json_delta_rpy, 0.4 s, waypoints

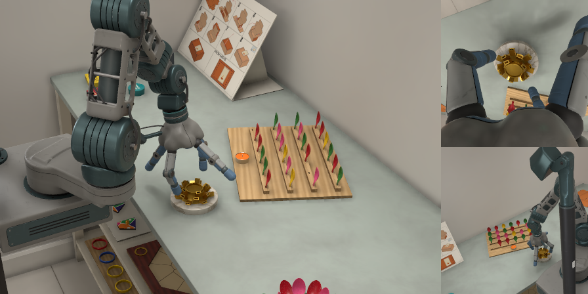R 377 -39 73, 12 -19 -97, 86 51 0, 100, tips 0 -60 157, 124 0 138, 0 60 158, -124 0 138. Base. Camera -285 -1374 1085, 42 74 -53, 88 -48 1

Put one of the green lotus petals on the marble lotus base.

{"arm": {"position": {"x": -0.1, "y": -0.1, "z": 30.5}, "rotation": {"roll": -0.1, "pitch": 0.1, "yaw": 0.0}, "grip": 0.62, "index": {"index_x": -0.3, "index_y": 0.0, "index_z": 0.3}, "middle": {"middle_x": 0.0, "middle_y": 0.3, "middle_z": 0.0}, "ring": {"ring_x": 0.2, "ring_y": 0.0, "ring_z": -0.2}}}
